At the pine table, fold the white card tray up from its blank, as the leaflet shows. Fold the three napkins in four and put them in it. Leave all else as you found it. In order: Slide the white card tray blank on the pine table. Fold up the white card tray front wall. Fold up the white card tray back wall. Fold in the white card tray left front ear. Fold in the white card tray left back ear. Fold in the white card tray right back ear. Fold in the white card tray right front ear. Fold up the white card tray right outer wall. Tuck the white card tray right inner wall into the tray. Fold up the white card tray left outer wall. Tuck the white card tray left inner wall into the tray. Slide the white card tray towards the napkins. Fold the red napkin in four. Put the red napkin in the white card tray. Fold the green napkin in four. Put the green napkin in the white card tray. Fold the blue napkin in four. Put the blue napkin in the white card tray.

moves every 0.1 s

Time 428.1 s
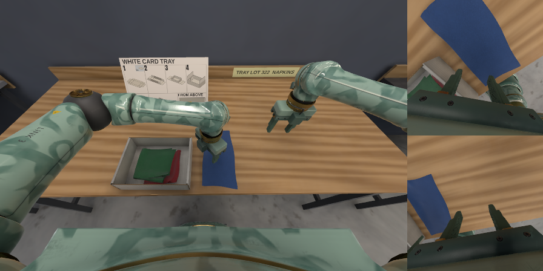C554 R574605332500600500600500500060e625548280 L509621315500600500558500419060e437556309 E500554

L508508508500514499500
L508508509500515500500
L509509509501515500500
L509510509501515500504
L508509509500516500500
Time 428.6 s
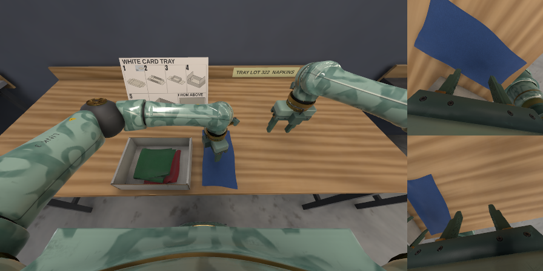C554 R574605332500600500600500500060e625548280 L513625320500600500536500407064e442561307 E500554

L509509509500516499500
L509509509501515499500
L508509508501515500500
L507512507500513500500
L506516506500510500503
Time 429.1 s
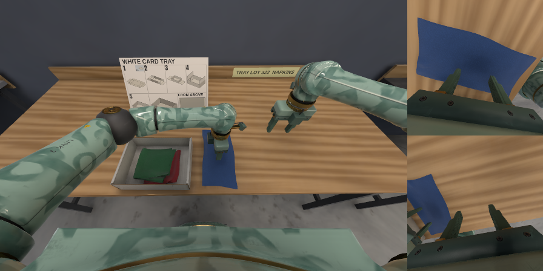C554 R574605332500600500600500500060e625548280 L518632325500600499506499400064e449565305 E500554

L503521503501506500500
L501524501
L500518500
L500509500
L500504500
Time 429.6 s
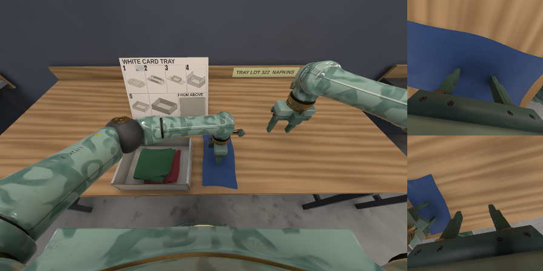C554 R574605332500600500600500500060e625548280 L519641326500600500502500400067e452571303 E500554

L500504499
hold
L500501499500500500497
L500502499500500500496
hold
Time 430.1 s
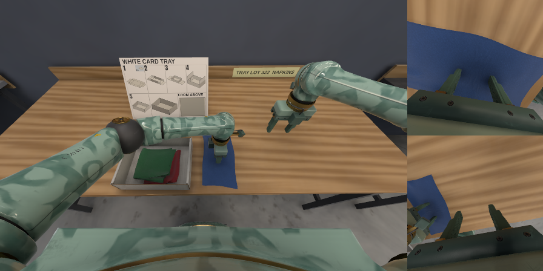C554 R574605332500600500600500500060e625548280 L519642326500600501502501400063e452571302 E500554

L499502500500500500503
hold
hold
L499502499500500500497
hold
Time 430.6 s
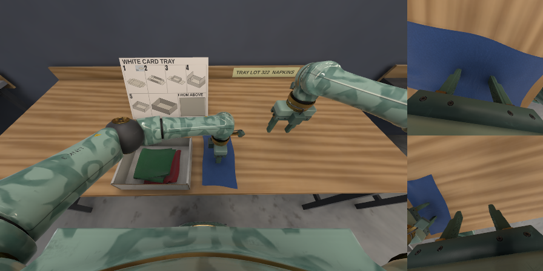C554 R574605332500600500600500500060e625548280 L519642326500600501502501400063e452572303 E500554

L500502499500500500497
hold
L499502500500500500497
hold
L499502500500499500497
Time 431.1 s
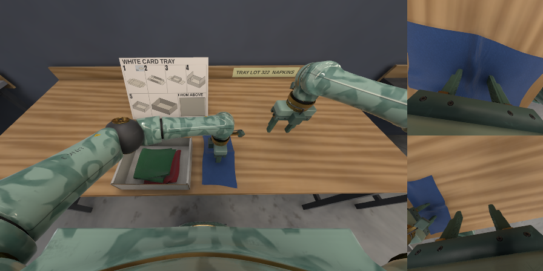C554 R574605332500600500600500500060e625548280 L519642326500600501502501400054e451572303 E500554

hold
hold
L500502499500500500497
hold
hold
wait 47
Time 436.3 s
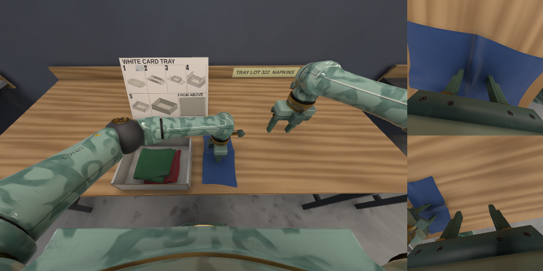C554 R574605332500600500600500500060e625548280 L519642326500600501502501400051e451572303 E500554

L499502499500500500497
L499502499500500500496
hold
L500502500499500500497
hold
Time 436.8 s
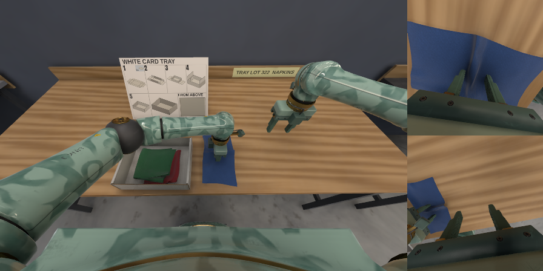C554 R574605332500600500600500500060e625548280 L519642326500600500502500400045e452572303 E500554

hold
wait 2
L499502499500500500497
hold
L500502499500500500497
hold
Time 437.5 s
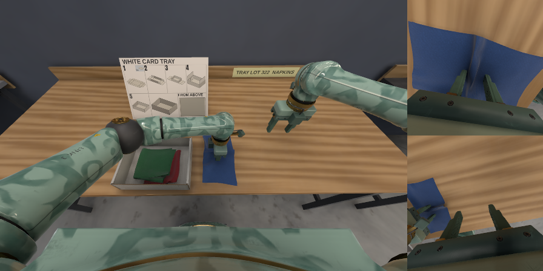C554 R574605332500600500600500500060e625548280 L519642326500600501502501400039e451572303 E500554

hold
hold
L499502499499499500497
L499502499499499500496
L499502500500500500500
L500502499500500500497
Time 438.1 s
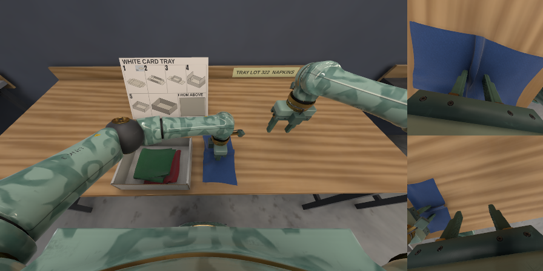C554 R574605332500600500600500500060e625548280 L519642326500600500502500400035e451572302 E500554

hold
hold
L499502499500500500497
hold
L499502499499500500497
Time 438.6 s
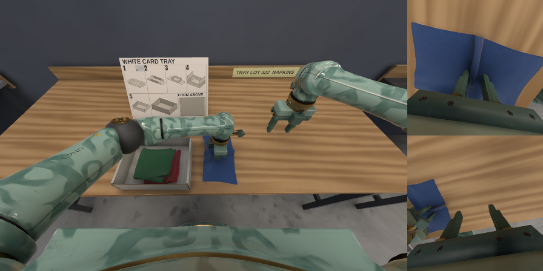C554 R574605332500600500600500500060e625548280 L519642326500600501502501400030e451572303 E500554

hold
hold
L500502499500500500497
hold
L499502499500500500497
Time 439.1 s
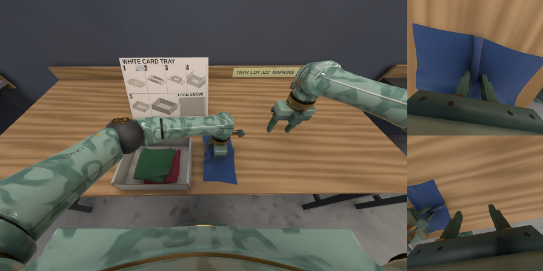C554 R574605332500600500600500500060e625548280 L519642326500600501502501400024e452572303 E500554

hold
hold
L500502499499499500497
hold
L500502499500500500497
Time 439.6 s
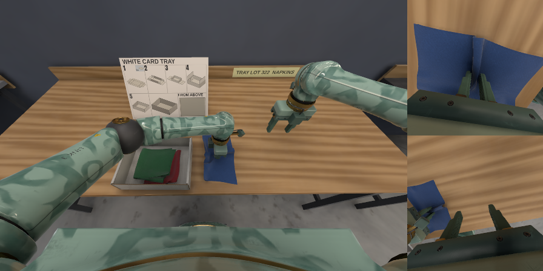C554 R574605332500600500600500500060e625548280 L519642326500600500502500400019e452572302 E500554

hold
hold
hold
L499502499500500500496
hold
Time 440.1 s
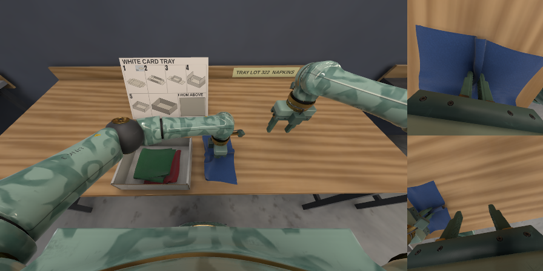C554 R574605332500600500600500500060e625548280 L519642326500600501502501400012e451572302 E500554

L499502499499500500497
hold
hold
hold
L500502499500500500497
hold
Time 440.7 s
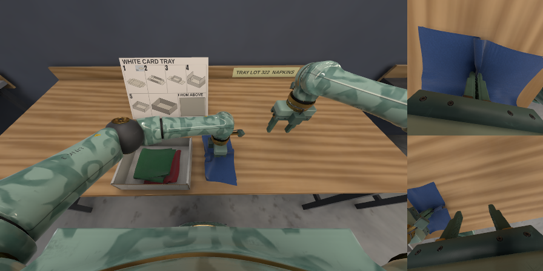C554 R574605332500600500600500500060e625548280 L519642326500600500502500400003e452572302 E500554

L500502499500500500497
hold
hold
L500502499500499500505
hold
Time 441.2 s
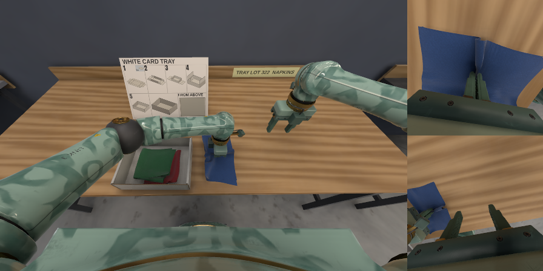C554 R574605332500600500600500500060e625548280 L519642326500600501502501400003e452572303 E500554

hold
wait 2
L500493499
L500485499
R500499500 L499479499
L499478500
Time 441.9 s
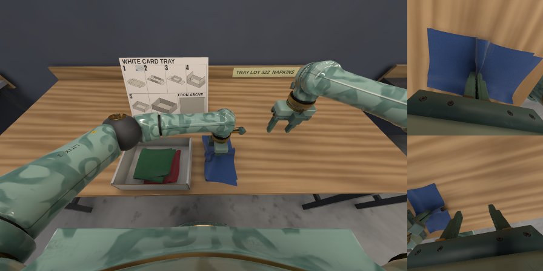C554 R574605332500600500600500500060e625548280 L519636325500600501502501400003e450569304 E500554

L500477500
L500476500
L500476500
L500475499
L500474499
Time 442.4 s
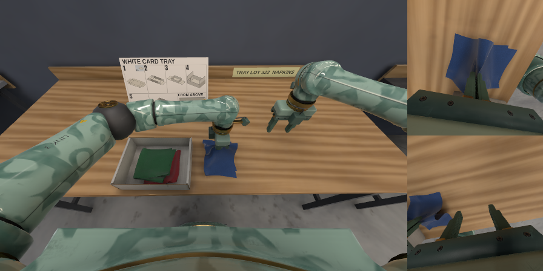C554 R574605332500600500600500500060e625548280 L519623326500600501502501400003e449561307 E500554

L500475500
L500476500
L500476500
L500477500
L500478500
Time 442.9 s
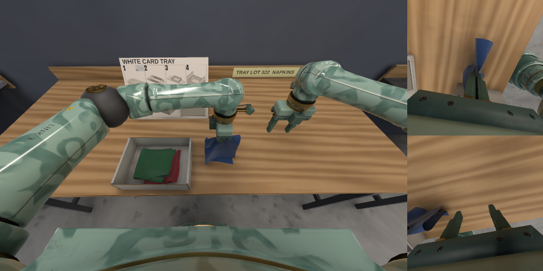C554 R574605332500600500600500500060e625548280 L519610326500600501502501400003e448552309 E500554

L500479500499500500500
L500481500
L500489499
L500496499
hold
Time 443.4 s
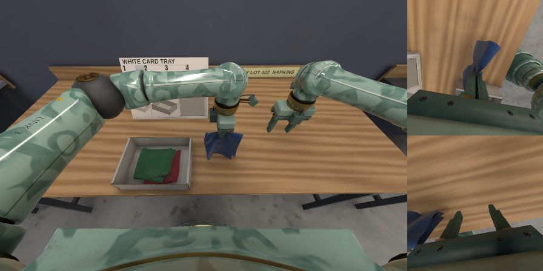C554 R574605332500600500600500500060e625548280 L519602326500600500502500400003e448547310 E500554

hold
hold
hold
hold
hold
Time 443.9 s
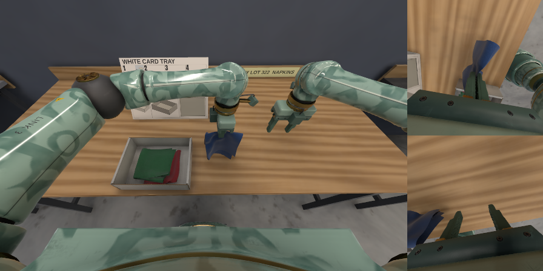C554 R574605332500600500600500500060e625548280 L519602326500600500502500400003e448547310 E500554

hold
hold
hold
hold
hold
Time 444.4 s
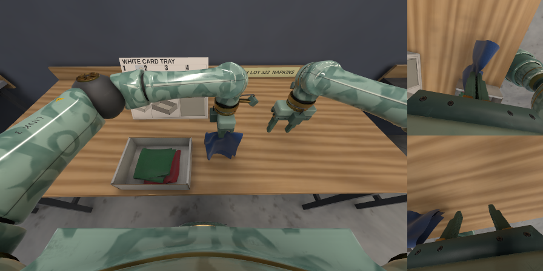C554 R574605332500600500600500500060e625548280 L519602326500600500502500400003e448547310 E500554

hold
hold
hold
hold
hold
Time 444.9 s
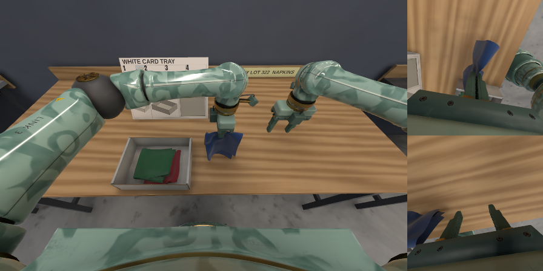C554 R574605332500600500600500500060e625548280 L519602326500600500502500400003e448547310 E500554

hold
hold
hold
L498485499500505500500
L496471498500509500500
L495468497500511500500
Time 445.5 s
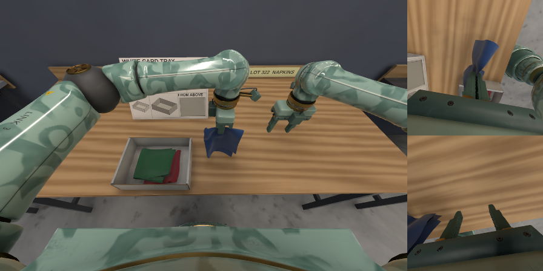C554 R574605332500600500600500500060e625548280 L518596325500600500495500400003e447543311 E500554

L494471497500511500500e495486501
L491476497500512500500
L488482496500513500500
L484490495500514500500
L481495495500514500500
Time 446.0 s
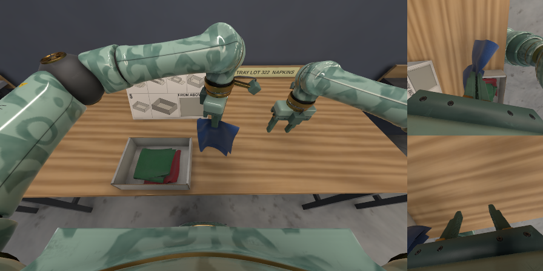C554 R574606332500600500600500500060e625548280 L512585323501600500471501404003e441538311 E500554

L479497494500515501500
L478498493500515501500
L478498493499516500500
L478498494499516500500
L477499494500516500500
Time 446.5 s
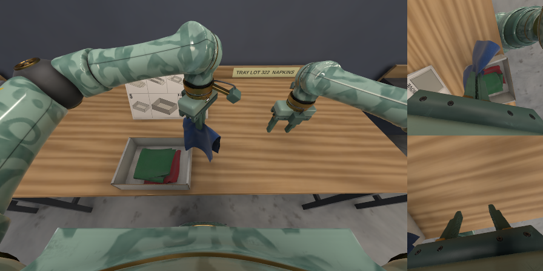C554 R574605332500600500600500500060e625548280 L500584320500600500444500417003e429540310 E500554

L477498493500516500500e481508496
L477497493500517501500
L477498493500517501500
L476499493500517500500
L475500494499517500500
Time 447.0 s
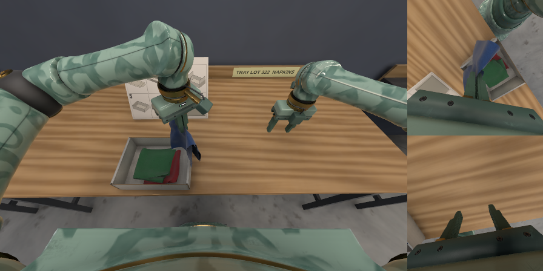C554 R574605332500600500600500500060e625548280 L486582316501600501419501442003e417543307 E500554

L474500494499517501500
L472501494499516503500
L471502495499516504500
L471503495499516503500e481507489
L471504496499515503500e480505488
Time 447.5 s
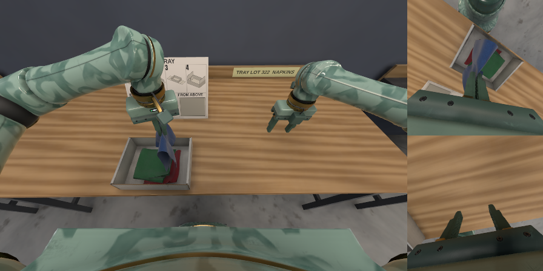C554 R574605332500600500600500500060e625548280 L472584314496600500406496467003e404546301 E500554

L471504496499515504500e480497488
L472503496499515504500e479497487
L472505496499514503500e479501485
L473509496499511504500e482500486
L474513497499508505500e486499488
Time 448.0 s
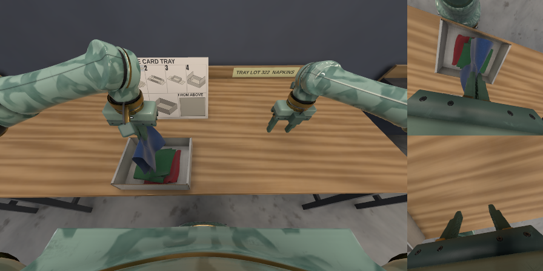C554 R574605332500600500600500500060e625548280 L455588312488599500401488495003e393546293 E500554

L475517499500505507500e488505489
L475521499500503508500
L475523499500502508500
L477522499500502508500
L486513499500501505500
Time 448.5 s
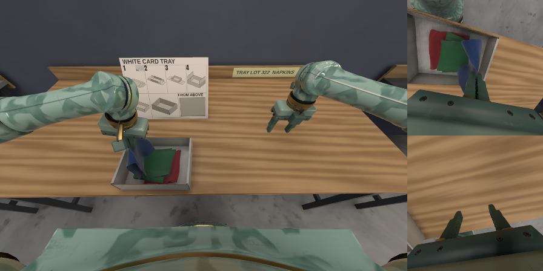C554 R574605332500600500600500500060e625548280 L442599312476597500403476500003e388551287 E500554

hold
hold
L500499500
hold
hold
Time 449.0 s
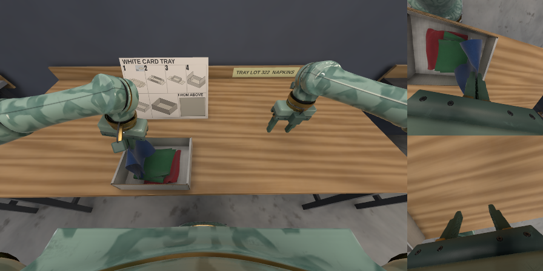C554 R574605332500600500600500500060e625548280 L441600312474597500403474500003e387551287 E500554

hold
hold
hold
hold
hold
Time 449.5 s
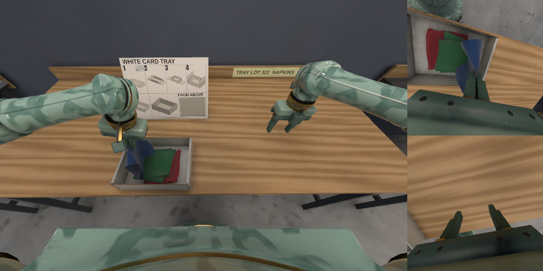C554 R574605332500600500600500500060e625548280 L441600312474597500403474500003e387551287 E500554

hold
hold
hold
hold
hold
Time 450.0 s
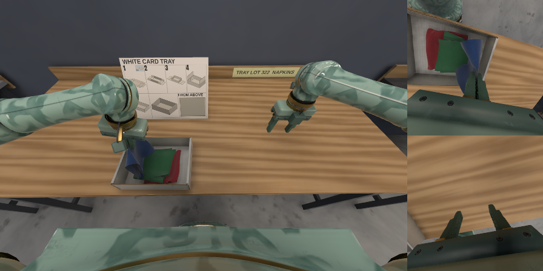C554 R574605332500600500600500500060e625548280 L441600312474597500403474500003e387551287 E500554

hold
hold
hold
hold
hold
hold
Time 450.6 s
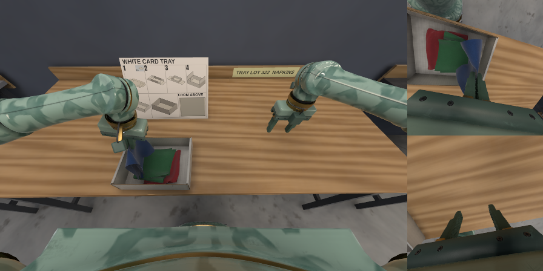C554 R574605332500600500600500500060e625548280 L441600312474597500403474500003e387551287 E500554

L498496499500500496500
L496493500500500493500
L494492500500500491500
L493493500500500491500
L492497499500500491500
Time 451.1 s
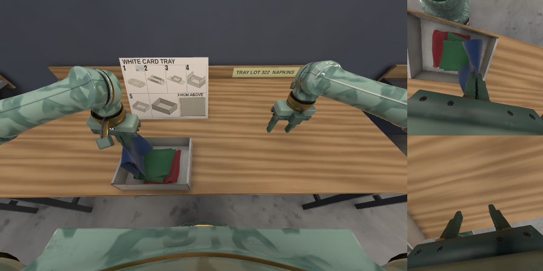C554 R574605332500600500600500500060e625548280 L439597312487599500401487500003e382553280 E500554

L490499499500500491500
L490500499500500492500
L491500500500500493500
L494500500
L498500500500500499500
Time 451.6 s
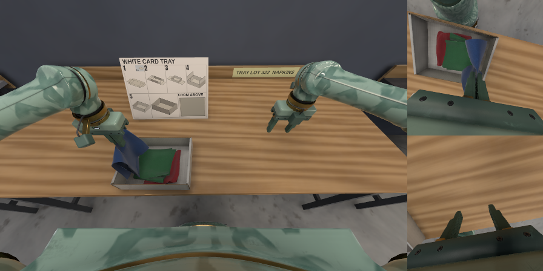C554 R574605332500600500600500500060e625548280 L434597312500600500400500500003e376554270 E500554

hold
hold
hold
hold
hold
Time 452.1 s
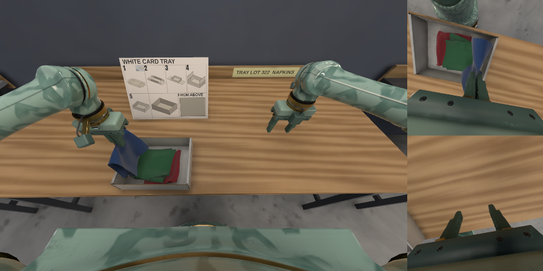C554 R574605332500600500600500500060e625548280 L434597312500600500400500500003e376554270 E500554

hold
hold
hold
hold
hold
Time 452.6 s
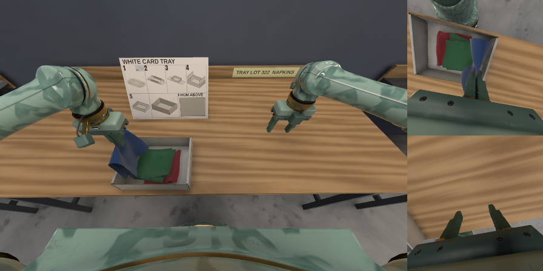C554 R574605332500600500600500500060e625548280 L434597312500600500400500500003e376554270 E500554

hold
hold
hold
hold
hold
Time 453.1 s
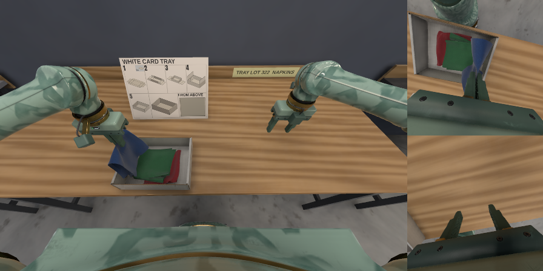C554 R574605332500600500600500500060e625548280 L434597312500600500400500500003e376554270 E500554

hold
hold
L501507499
L501514499
L501516499
L502517499
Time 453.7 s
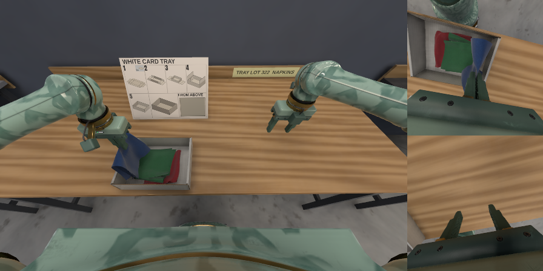C554 R574605332500600500600500500060e625548280 L435602312500600500400500500003e376557270 E500554

L503517500
L505517500e505514500
L509515500
L513512499
L517508499
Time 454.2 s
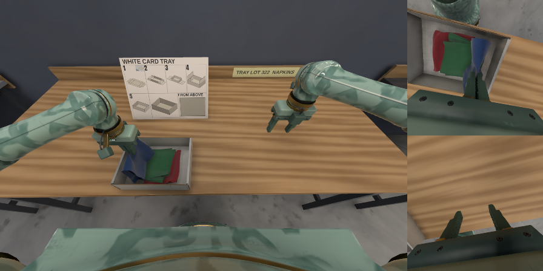C554 R574605332500600500600500500060e625548280 L439611312500600500400500500003e379563271 E500554

L520504500
L520502500
L519502499
L519502500
L518502500
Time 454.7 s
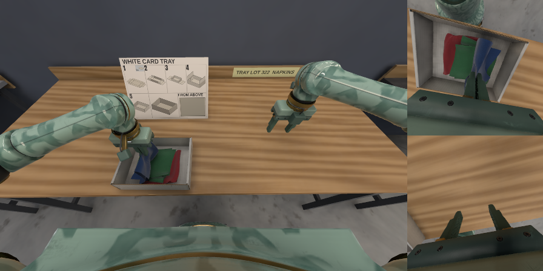C554 R574605332500600500600500500060e625548280 L448613312500600500400500500003e386567278 E500554

L517502500
L515501499
L510500499
hold
hold
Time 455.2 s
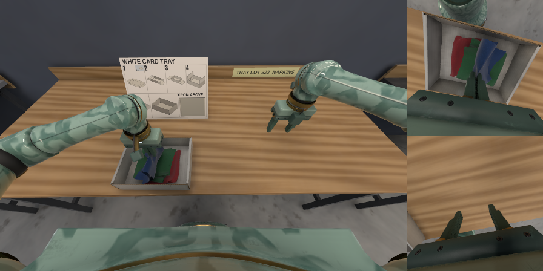C554 R574605332500600500600500500060e625548280 L456613312500600500400500500003e390568282 E500554

hold
hold
hold
L497491500
L494483500
L494480500
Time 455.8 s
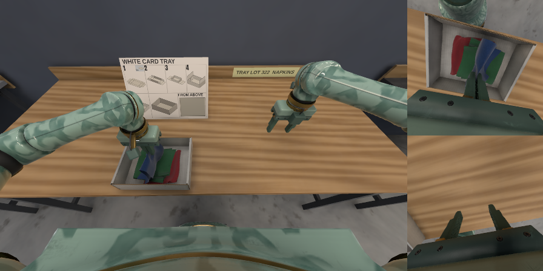C554 R574605332500600500600500500060e625548280 L455611312500600500400500499003e389566282 E500554

L494479500
L493479500
L492480499
L489483499
L485488500
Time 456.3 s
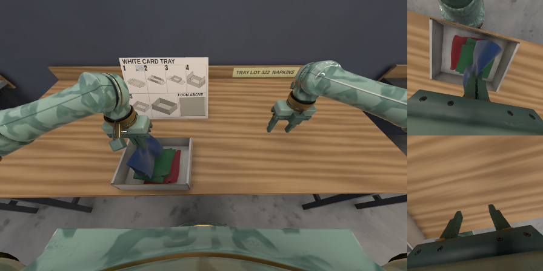C554 R574605332500600500600500500060e625548280 L451600312500600500400500500003e385558282 E500554

L480493500
L477496499
L475498499e486500481
L475499499
L477502500
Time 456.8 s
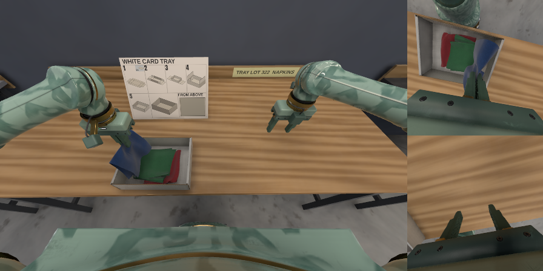C554 R574605332500600500600500500060e625548280 L439597312500600500400500500003e377555273 E500554

L481506500
L489513499
L497520499
L502524500
L504523500
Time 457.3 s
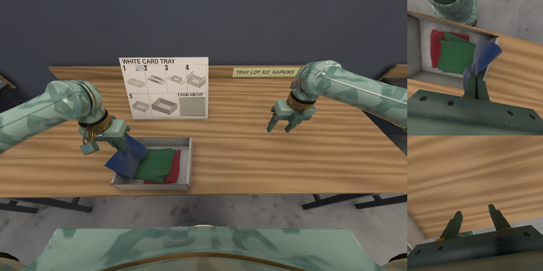C554 R574605332500600500600500500060e625548280 L433606312500600500400500500003e376559268 E500554

L508520499
L512516499
L516510500
L520505500
L521502500
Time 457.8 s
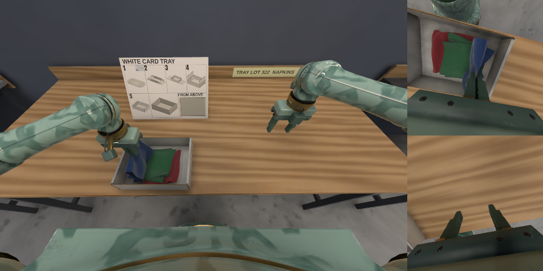C554 R574605332500600500600500500060e625548280 L440613312500600500400500500003e380565271 E500554

L521501500
L521501499
L519501499
L512501499
hold
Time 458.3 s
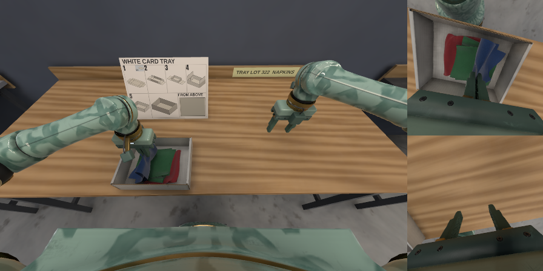C554 R574605332500600500600500500060e625548280 L450614312500600500400500499003e386568278 E500554

hold
hold
L500499500
hold
hold
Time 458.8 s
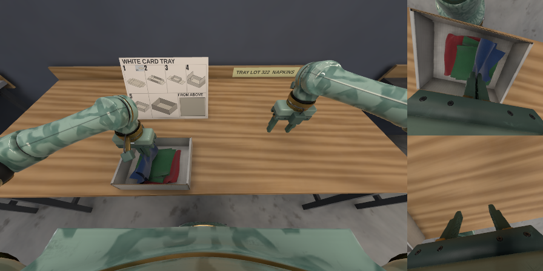C554 R574605332500600500600500500060e625548280 L450614312500600500400500500003e386568278 E500554

hold
hold
hold
hold
hold
